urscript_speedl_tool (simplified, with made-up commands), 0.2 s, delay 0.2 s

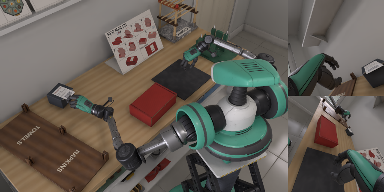R 276 1185 1411, -8 99 12, -93 -3 -36, 25, tips 15 27 125, 24 67 125, 6 67 125, -10 40 66, -21 40 59. L -389 1174 1094, -82 50 27, 47 86 -16, 30, tips 15 -24 124, 24 -69 126, 6 -69 125, -10 -40 66, -21 -39 60. Base. Camera 1330, 0 71 70, 100 0 0

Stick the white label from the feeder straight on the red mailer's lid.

right: speedl(in_tool([0.000, 0.000, 0.000, 0.00, 0.00, 0.00]), a=5)
right: rq_move(187)
right: set_thumb([0.000, 0.000, 0.000])
right: set_index([0.000, 0.000, 0.000])
right: set_middle([0.000, 0.000, 0.000])
right: set_ring([0.000, 0.000, 0.000])
right: set_little([0.000, 0.000, 0.000])
left: speedl(in_tool([0.000, 0.000, 0.000, 0.00, 0.00, 0.00]), a=5)
left: rq_move(174)
left: set_thumb([0.000, 0.000, 0.000])
left: set_index([0.000, 0.000, 0.000])
left: set_middle([0.000, 0.000, 0.000])
left: set_ring([0.000, 0.000, 0.000])
left: set_little([0.000, 0.000, 0.000])
set_base([0.011, 0.059, -0.28])
